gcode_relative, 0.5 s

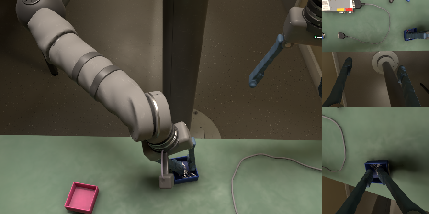R 518 125 26, -16 31 -94, 42 -84 -34, 13. L 391 298 241, 0 0 -100, 7 -100 0, 124. Camera 839 155 675, -59 -17 -79, -27 96 0

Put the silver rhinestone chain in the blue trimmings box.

T1 G91 G1 X7.7 Y-14.6 Z71.8 A0.0 B0.0 C0.0 S50.0
